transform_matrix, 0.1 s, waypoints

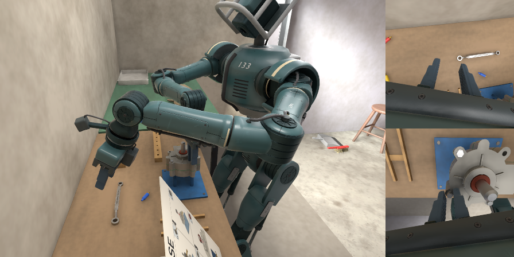R 338 136 139, -1 0 -100, 2 -100 0, 15. L 615 254 221, 35 -23 -91, -53 -85 1, 38. Base. Camera 606 782 598, -34 -83 -44, -93 37 2
right matrix: 1.000 0.024 -0.010 0.338 0.024 -1.000 -0.004 0.136 -0.010 0.003 -1.000 0.139; gripper: 0.015
left matrix: 0.772 -0.532 0.349 0.615 -0.481 -0.847 -0.227 0.254 0.416 0.007 -0.909 0.221; gripper: 0.038
base: 0.000 0.000 0.000

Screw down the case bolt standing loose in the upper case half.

right matrix: 0.873 0.488 -0.010 0.338 0.488 -0.873 0.001 0.136 -0.008 -0.006 -1.000 0.140
left matrix: 0.774 -0.532 0.343 0.615 -0.482 -0.847 -0.225 0.254 0.410 0.009 -0.912 0.221
